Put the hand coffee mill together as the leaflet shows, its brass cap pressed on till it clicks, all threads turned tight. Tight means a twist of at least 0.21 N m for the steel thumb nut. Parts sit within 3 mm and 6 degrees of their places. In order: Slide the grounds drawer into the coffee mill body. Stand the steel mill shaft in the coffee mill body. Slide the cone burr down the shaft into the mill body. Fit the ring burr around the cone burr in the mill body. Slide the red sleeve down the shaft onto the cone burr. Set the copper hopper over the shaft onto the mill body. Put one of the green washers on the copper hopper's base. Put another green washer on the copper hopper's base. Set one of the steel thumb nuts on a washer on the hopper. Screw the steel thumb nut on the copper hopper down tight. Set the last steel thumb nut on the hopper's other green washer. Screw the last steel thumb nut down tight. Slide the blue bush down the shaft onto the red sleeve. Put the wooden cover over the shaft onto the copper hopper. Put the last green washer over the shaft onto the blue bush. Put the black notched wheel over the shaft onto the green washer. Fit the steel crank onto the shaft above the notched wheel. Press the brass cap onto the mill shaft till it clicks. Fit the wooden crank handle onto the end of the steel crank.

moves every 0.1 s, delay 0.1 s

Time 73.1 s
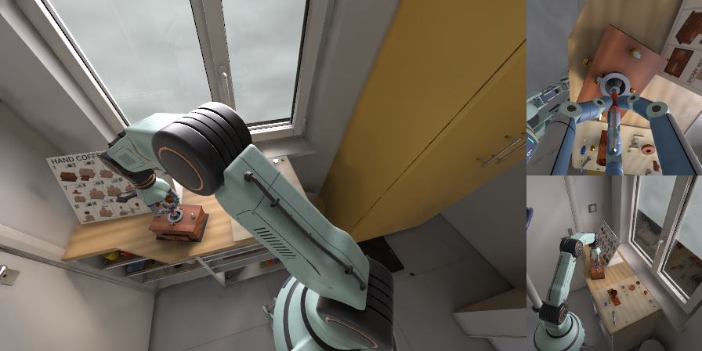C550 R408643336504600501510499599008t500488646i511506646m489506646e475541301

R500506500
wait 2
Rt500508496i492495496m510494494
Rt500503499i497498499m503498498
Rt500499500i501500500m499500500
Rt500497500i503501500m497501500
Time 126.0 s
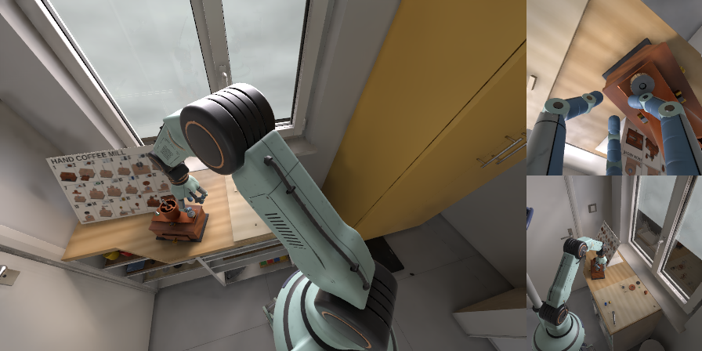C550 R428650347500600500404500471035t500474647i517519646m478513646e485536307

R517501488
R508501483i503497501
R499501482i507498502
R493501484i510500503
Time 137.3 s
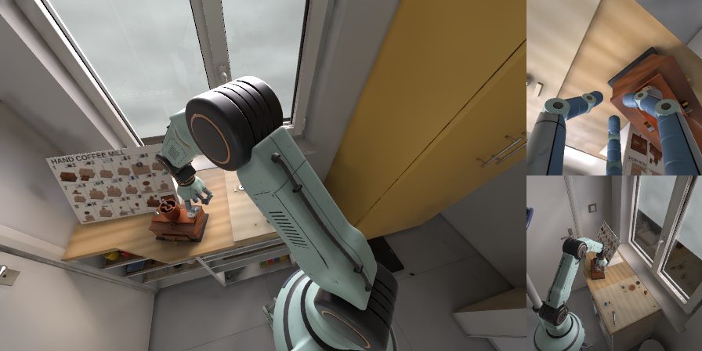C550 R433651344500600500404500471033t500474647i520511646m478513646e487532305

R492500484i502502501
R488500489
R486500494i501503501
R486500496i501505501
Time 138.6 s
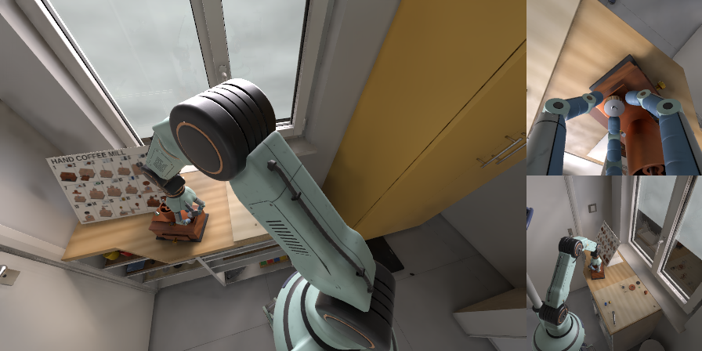C550 R426651335500600500404500471032t500477647i521512647m479512647e484533301

Rt500505500i495497500m505497500
Rt500505500i495497500m505497500
Rt500501499i498499499m502499499
Rt500510495i486492492m514492492
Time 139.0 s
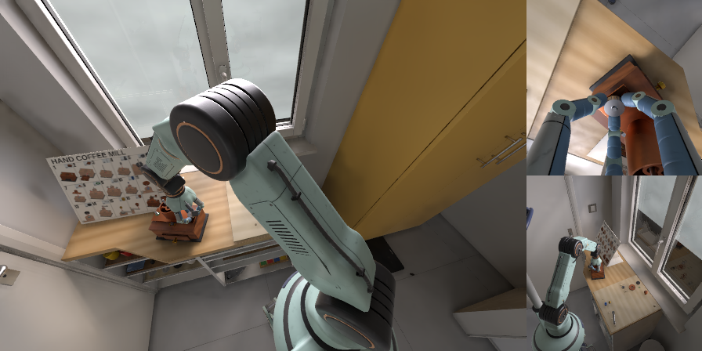C550 R426651335500600500404500471024t500481647i517510648m482510648e484533301

Rt500520489i475485483m525486483
Rt500526485i468482476m532482476
R500499500i469482476m531483477
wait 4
R499498499
hold
Rm531485478
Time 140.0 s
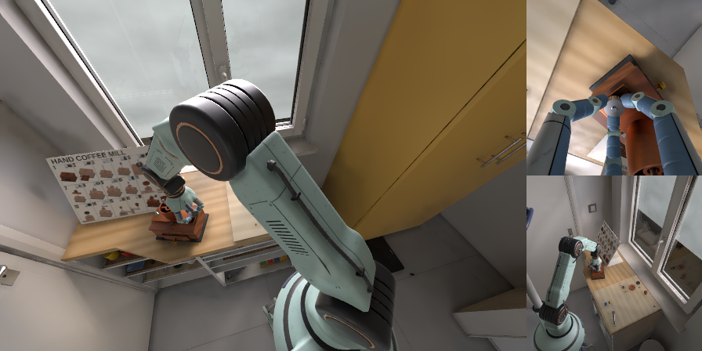C550 R426651334500600500404500471020t500482646i515509646m484508646e484533301

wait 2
R499498499500515500500
R499498499500530500500
R499498499500535500500
R499497499501536500500
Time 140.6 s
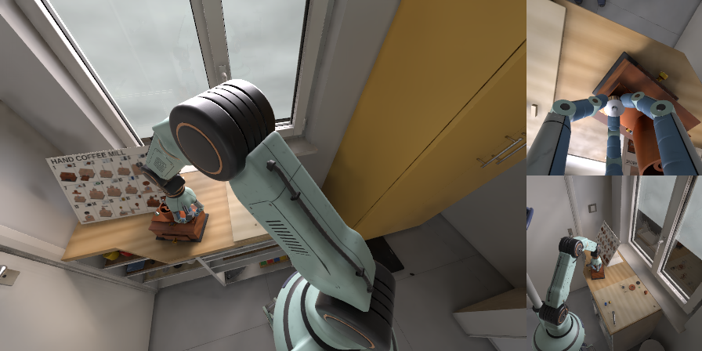C550 R426651334501600500400501505020t500482646i516509646m484509646e484533301

R499497499501534500500
R499498499500530500500
R499498499500519501500
hold
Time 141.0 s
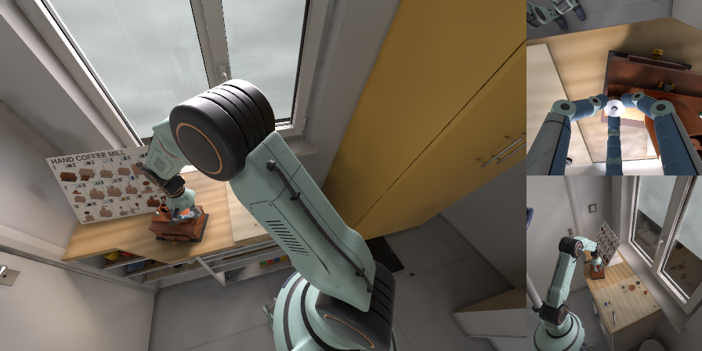C550 R426651334500600500411500545020t500482646i516509646m484509646e484533301

hold
Rt500519490i476485484m524488485
Rt500507497i491495496m509496496
Rt500499500i501501500m499500500
Rt500497500i502502500m498501500
Rt500496500i504502500m497502500
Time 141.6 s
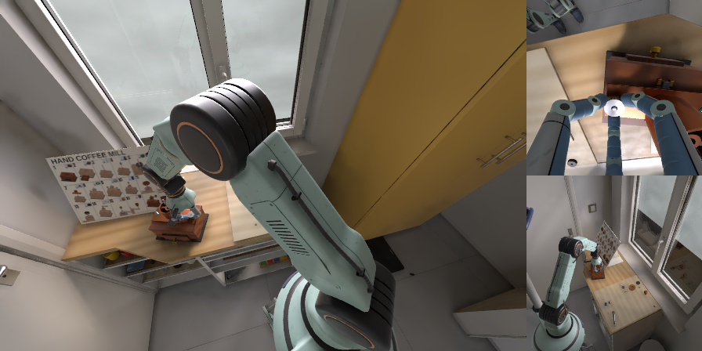C550 R426651334500600500411500546024t500480647i517510647m482510647e484533301

Rt500494500i506503500m496503500
Ri504502500m496504500
Rm498502500
hold
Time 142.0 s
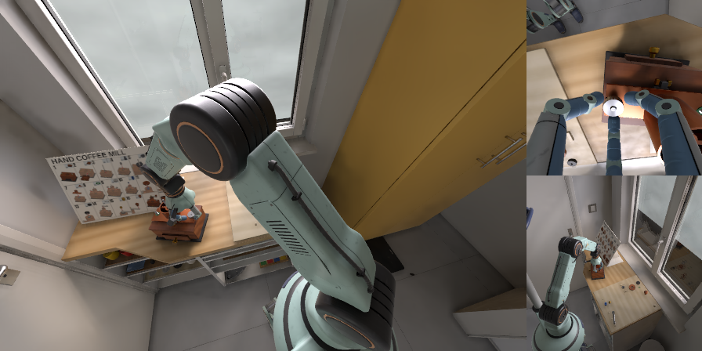C550 R425650334500600500411500546035t500474647i522512647m478513647e484533301

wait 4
R501501501
hold
hold
hold
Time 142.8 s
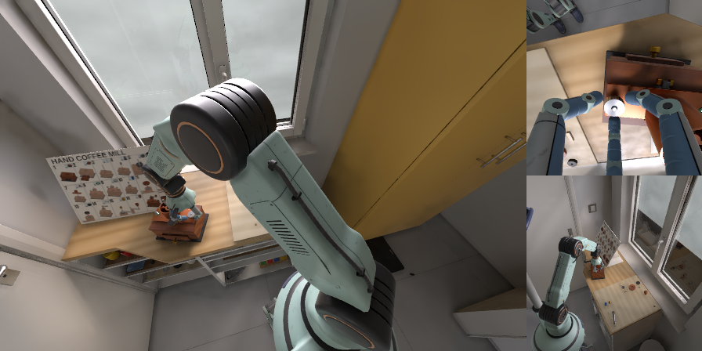C550 R426651335500600500411500546036t500474647i522513647m477513647e484533301

R499500500500494500500
R499500500500486500500
R500500500500476500500
R500500500500468500500
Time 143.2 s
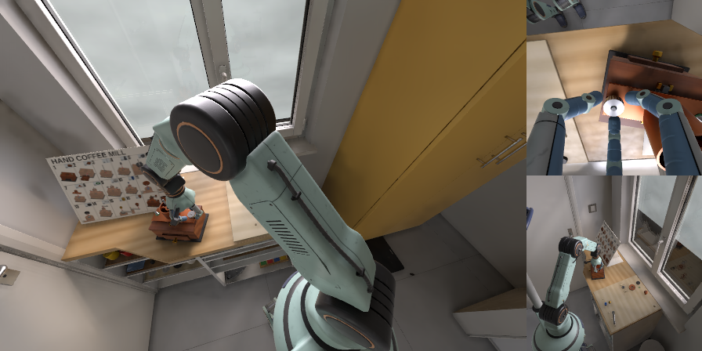C550 R426651335500600500404500527036t500474647i522513647m477513647e484533301

R500500500500465500500
R500500500500466500500
R500500500500473500500
R500500500500483500500
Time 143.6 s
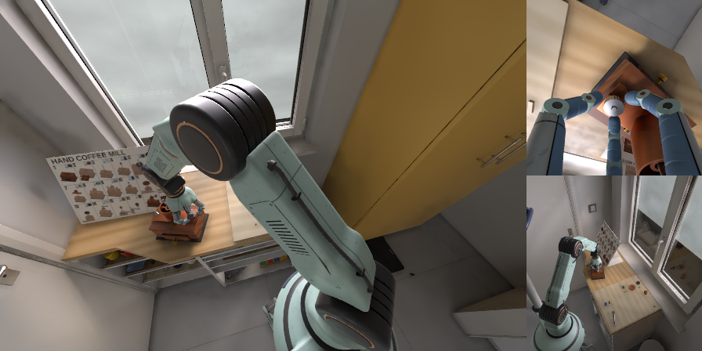C550 R426651335500600500402500479036t500474647i522513647m477513647e484533301

R500500500500491500500
hold
hold
Rt500505500i496498500m504497500
hold
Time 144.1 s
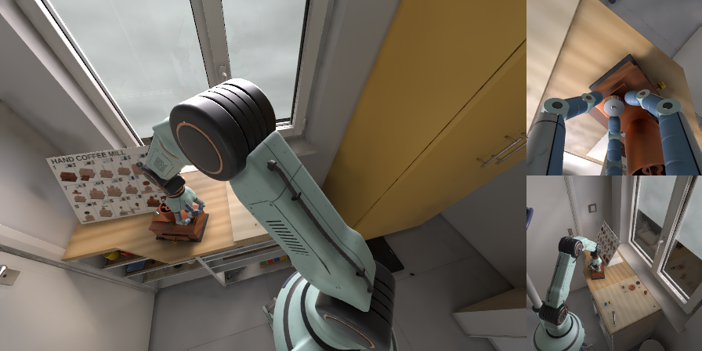C550 R426651335500600500404500471036t500474647i522512647m478513647e484533301

Rt500505500i496498500m505497500
Rt500505500i496498500m505497500
Rt500505500i496498500m505497500
Rt500500499i496497500m501500500
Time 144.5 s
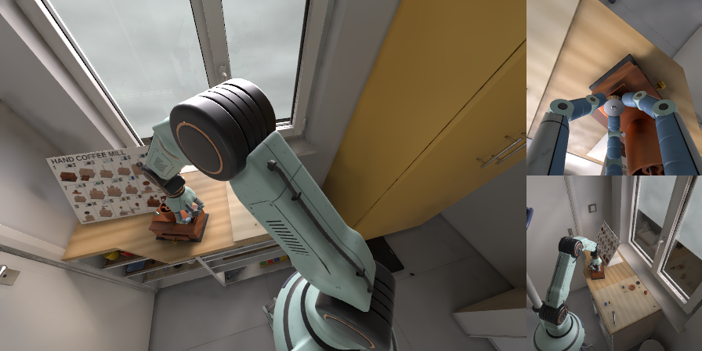C550 R426651335500600500404500471024t500480647i517510647m483510648e484533301

Rt500510495i488493493m513493493
Rt500519490i477486485m524486484
Rt500521490i476486484m526485483
Rt500518491i478487486m523488486
hold
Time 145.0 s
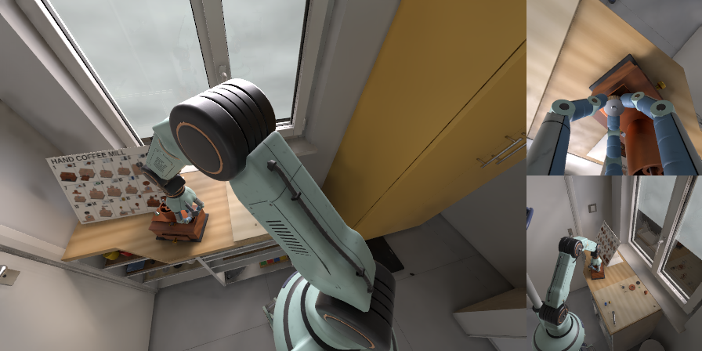C550 R426651334500600500404500471020t500482646i516509646m484508646e484533301

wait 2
R500499499
hold
R500498499t500519490i476486484m524487484
Rt500521488i474485481m527486481
Rt500524486i471483478m530484478
Rt500525486i470482477m531484477
R500498499500503500500
R500498499500515500500
R500498499500528500500
R500498499500535500500
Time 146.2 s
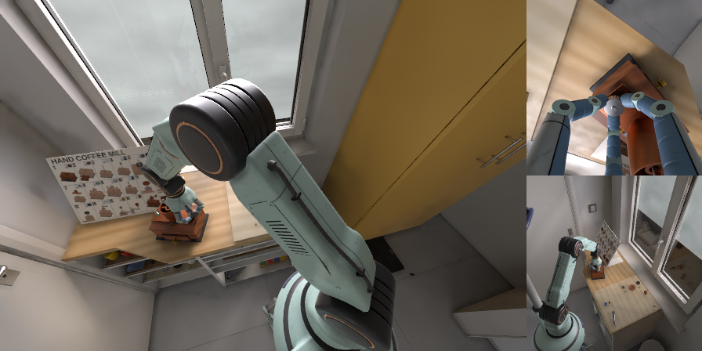C550 R426651334500600500401500486020t500482646i516509646m485508646e484533301

R500498499500535500500
R499498499500534500500
R499498499500531500500
R499498498500518500500
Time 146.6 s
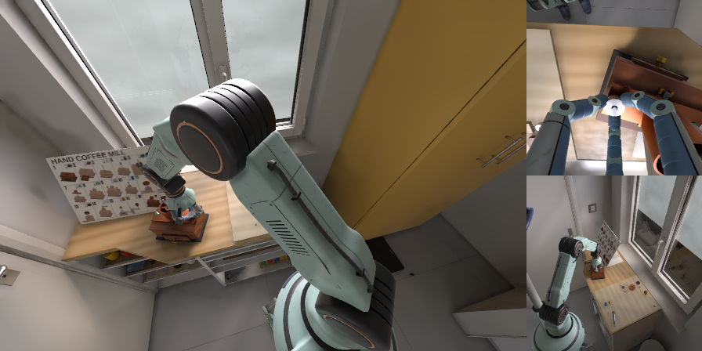C550 R426651335500600500407500536020t500482646i517508646m486509646e484533301

R499498498500506500500i468485477m529482478
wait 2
Rt500513494i482492490m516489491
Rt500499500i500499500m501500500
Rt500498500i502501500m498501500
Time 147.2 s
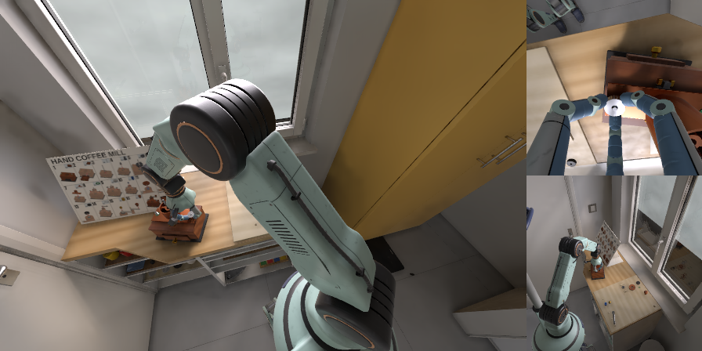C550 R426651334500600500411500545021t500481646i517508646m485510646e484533301

Rt500496500i503502500m497502500
Rt500495500i505504500m495502499
R500500500t500495500i504504500m495502499
Rt500498500
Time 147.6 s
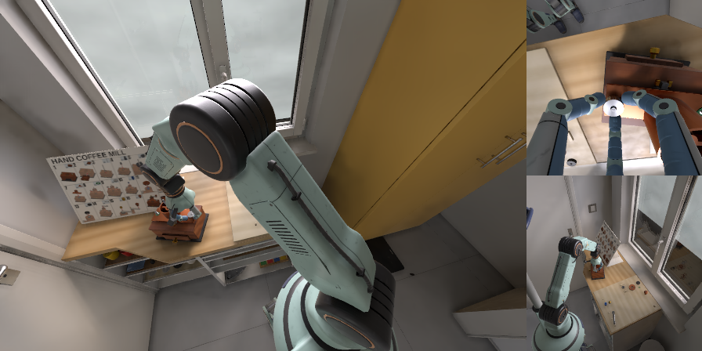C550 R426651334500600500411500545032t500476646i521510646m480513646e484533301

Rm498500500
Ri500501500
hold
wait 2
R500500500500494500500
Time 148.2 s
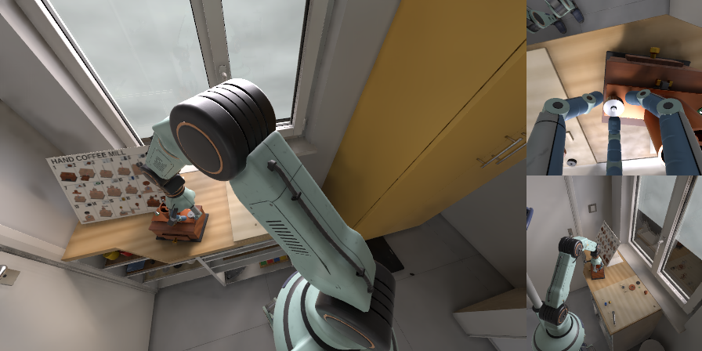C550 R426651334500600500411500545036t500475646i522513646m478513646e484533301

R500500500500486500500
R500500501500477500500
R500500501500469500500
R500500500500465500500
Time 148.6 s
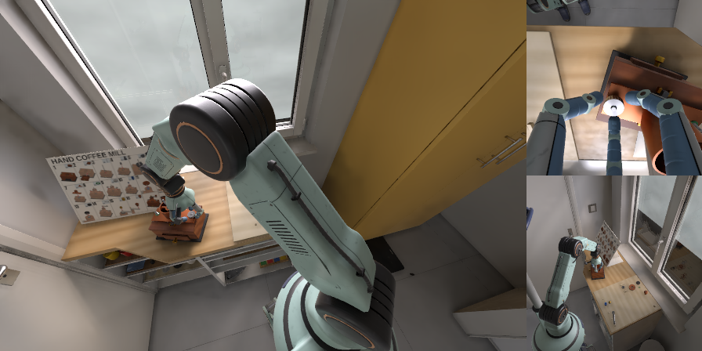C550 R426651335500600500401500514036t500475646i522513646m478513646e484533301

R500500500500466500500
R501500500500473500500
R501500500500482500500
R500500500500491500500
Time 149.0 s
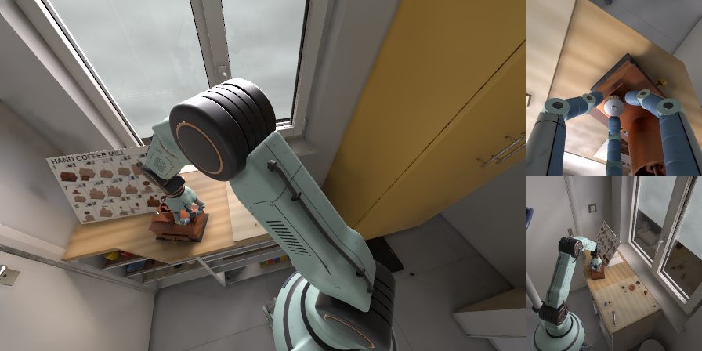C550 R426651335500600500404500473036t500475646i522513646m478513646e484533301

hold
hold
Rt500504500i496498500m503498500
hold
Rt500504500i496498500m503498500
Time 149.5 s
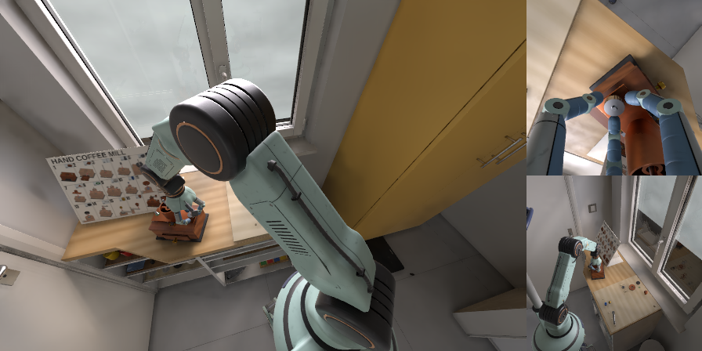C550 R426651335500600500404500471032t500477646i521512646m479512646e484533301

Rt500504500i496498500m504498500
Rt500504500i496498500
Rt500499500i496498500m504498500
Rt500499500i501500500m501499500
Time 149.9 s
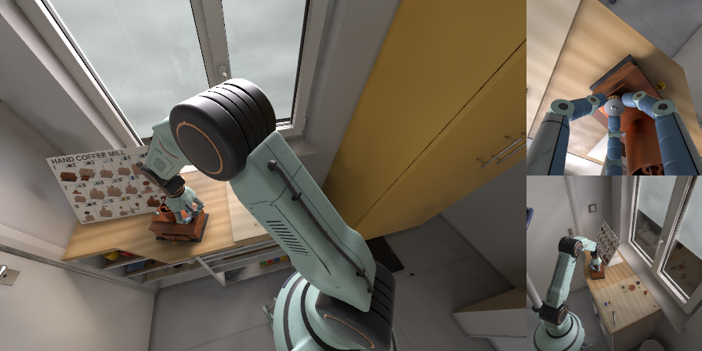C550 R426651335500600500404500471025t500479647i517510647m482510647e484533301

Rt500511495i488493493m511493494
Rt500521490i476486484m523487485
Rt500521490i475486484m524486485
Rt500518491i478487486m522488486
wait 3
R500499501500515500500
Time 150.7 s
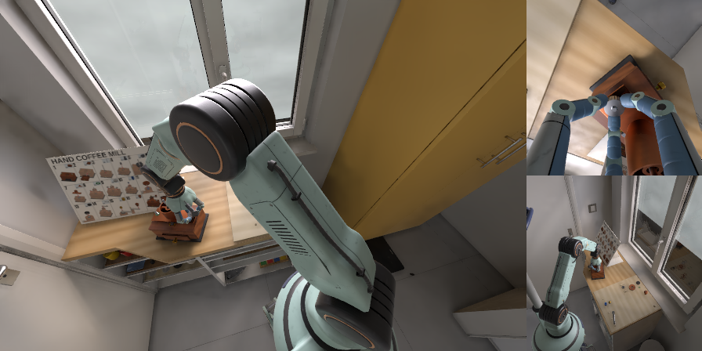C550 R426651335500600500404501471021t500482646i516509646m484509646e484533301

R500499501500530500500
R500499500500535500500t500519490i475489485m522486485
R500499500500534500500t500520490i472491484m522483485
R500499500500534500500t500520489i469492482m522480483
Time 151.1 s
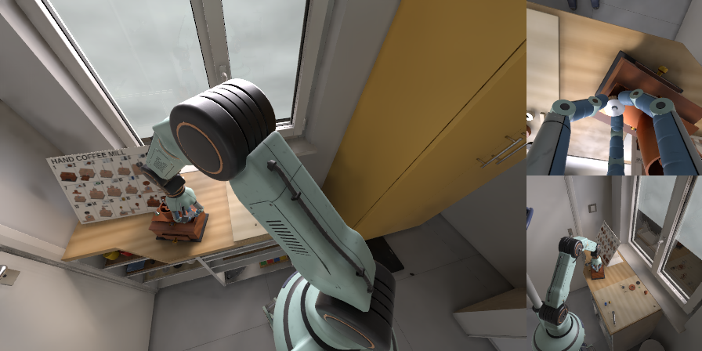C550 R426651335501600500402501519020t500483646i518504645m488514645e484533301

R499499500500529500500t500522487i466493479m523476480
R499499500501518500500t500523486i464493478m523474479
Ri464495478
Rm522473479
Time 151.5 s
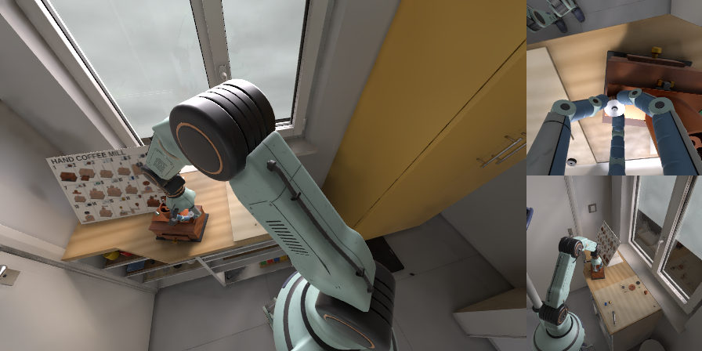C550 R426651334501600500411500545020t500483645i518503645m488514645e484533301

Ri464496478m522472478
Rt500518490i471494483m521480484
Rt500506497i490498496m507492496
Rt500499500i501500500m499501500
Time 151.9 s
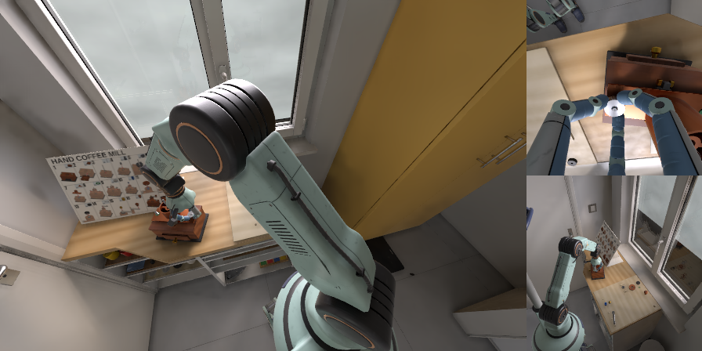C550 R426651334501600500411500545021t500482646i518502645m488514645e484533301

Rt500497500i502502500m497502500
Rt500496500i503503500m496502500
Rt500495500i504507500m492500501
Rt500495500i503509501m493498501
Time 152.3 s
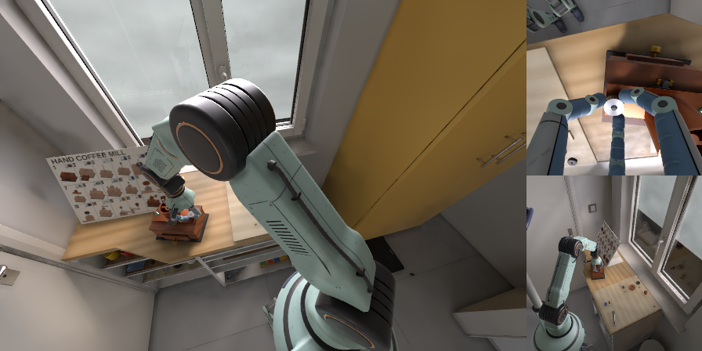C550 R426651335500600500411500545030t500477646i522506646m483516645e484533301

Ri501507501
Rt500499501m497498501
hold
hold
hold
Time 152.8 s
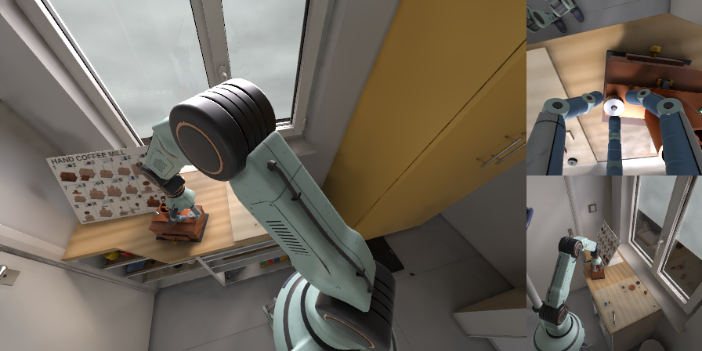C550 R426651335500600500411500545036t500474647i523512646m478513647e484533301

hold
R500500500500494500500
R500500500499486500500
R500500500499477500500
R500500501500469501500
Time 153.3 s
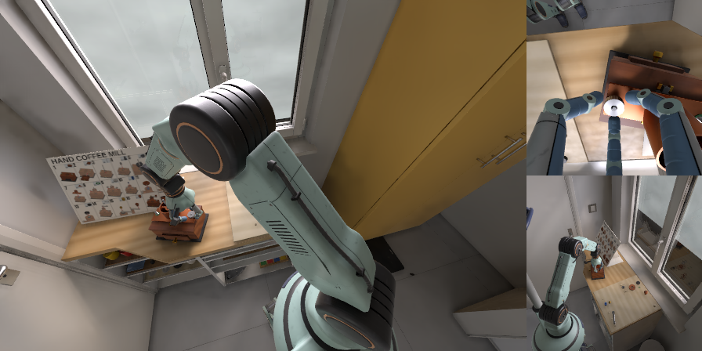C550 R426651335500600500404501526036t500474647i523512646m477513647e484533301

R501500500500465501500
R501500500500466500500
R500500500500473500500
R499500500500482500500
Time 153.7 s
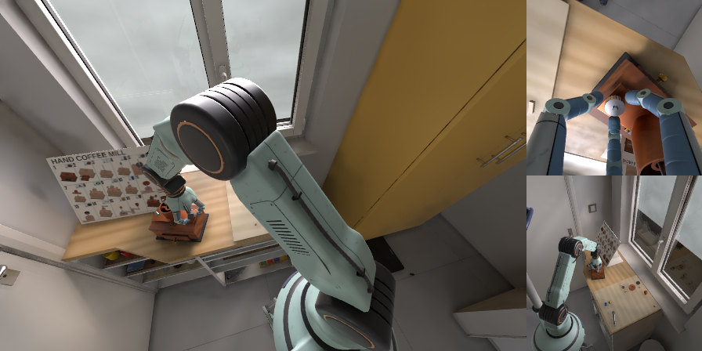C550 R426651335500600500402500478036t500474647i523512646m477513647e484533301

R500500500500491500500
hold
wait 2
Rt500506500i496498500m505497500
hold
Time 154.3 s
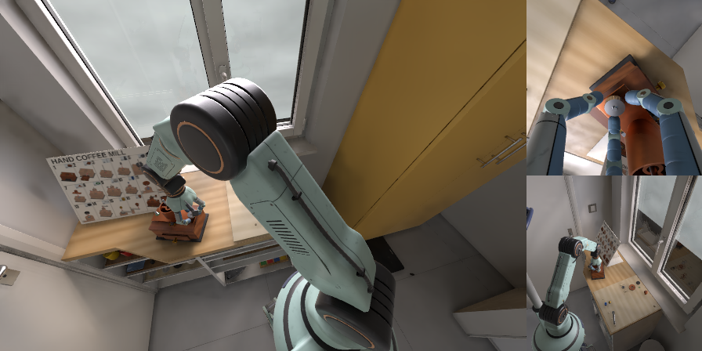C550 R426651335500600500404500471036t500475647i523512646m478513647e484533301

Rt500506500i496498500m505497500
Rt500506500i496498500m505497500
Rt500503500i496498500m501499500
Rt500500499i495498500
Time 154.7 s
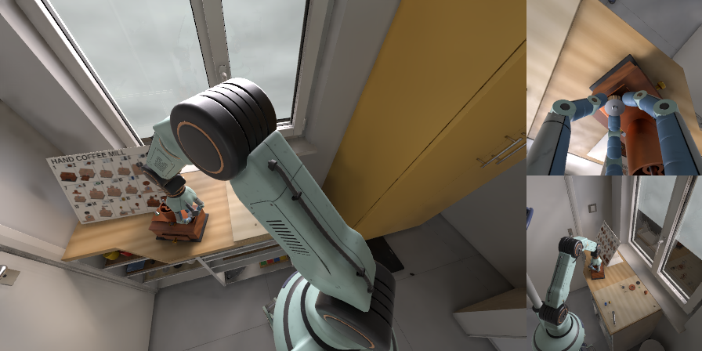C550 R426651335500600500404500471024t500481648i518510647m482510648e484533301

Rt500511495i488494494m514492493
Rt500519490i480488487m524486485
Rt500521489i478487485m526486484
Rt500520490m525487485
hold
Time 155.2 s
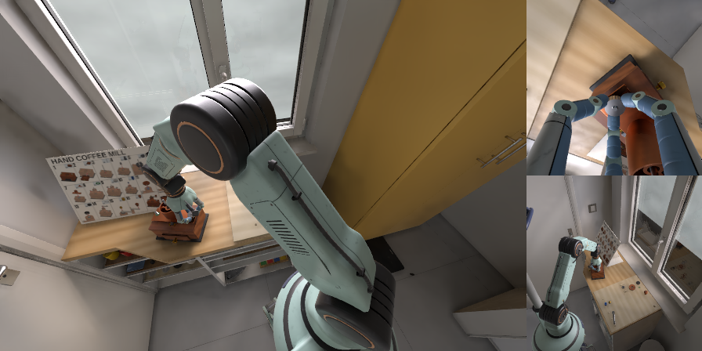C550 R426651335500600500404500471020t500483646i516510646m484509646e484533301

hold
R500499499500515500500t500519490
R500499499500530500500
R499499499500535500500t500520489i476487484m525485484
R499499499500536500500t500523487i471487481m525482481
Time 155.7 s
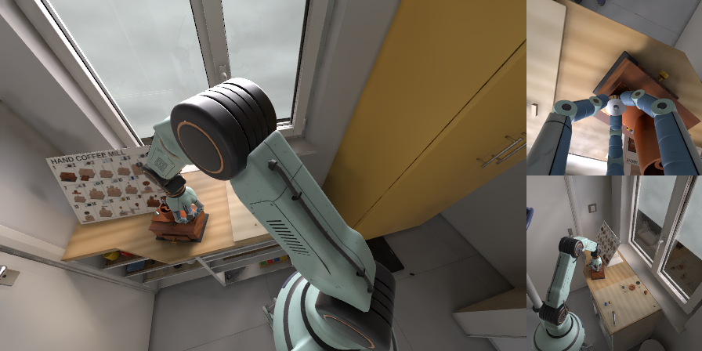C550 R426651335500600500400500505021t500483646i520506646m488512646e484533301

R499499498500534500500t500525485i466488478m524478480
R499499498500530500500t500526484i465490477m524475478
R499499500500518500500i466494479m524473477
R499498500500507500500i467497480m522470477
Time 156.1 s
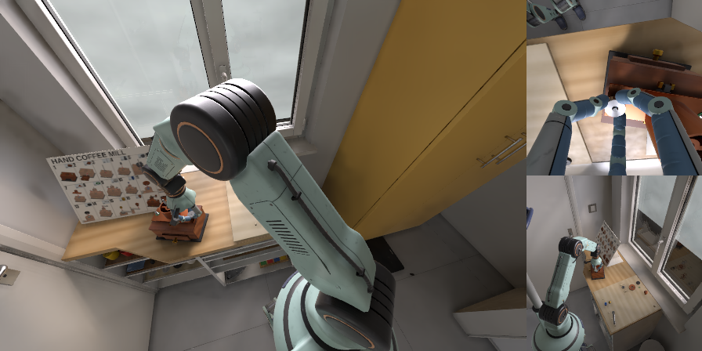C550 R426651334500600500410500544019t500484646i518500644m490516645e484533301

Rt500525485i466499480m521468477
hold
Rt500520490i472497485m519474483
Rt500507497i491499496m507492496
Rt500499500i501501500m499500500
Rt500497500i502502500m497501500
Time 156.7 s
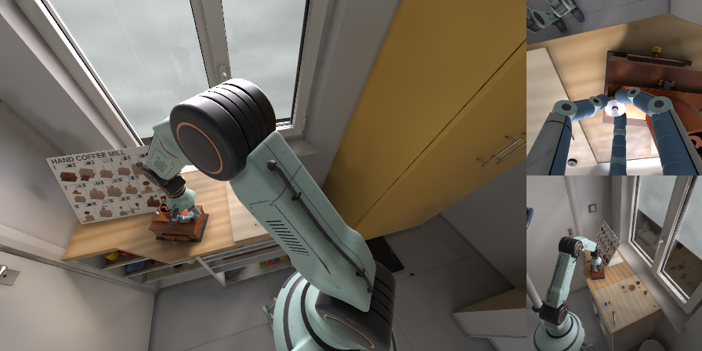C550 R426651334500600500411500545022t500482646i519500645m490517646e484533301

Rt500496500i503503500m495502500
Rt500493499i505507501m491501500
Rt500493500i503510502m491498501
Rt500496500i501508501m493496500
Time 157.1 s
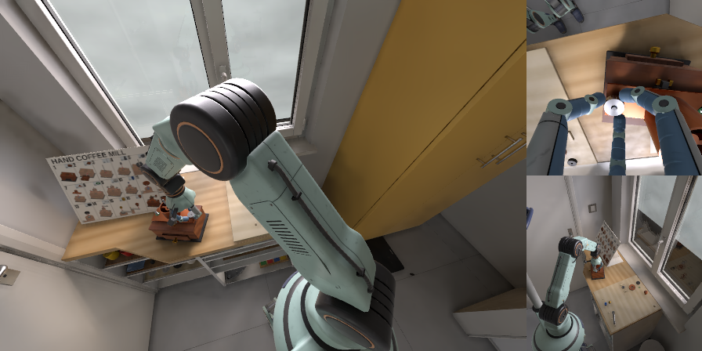C550 R426650334500600500411500546034t500475646i523507646m481517646e484533301

Ri499505500m497496500
Ri499503500m498498500
hold
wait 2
R501489501i501501500
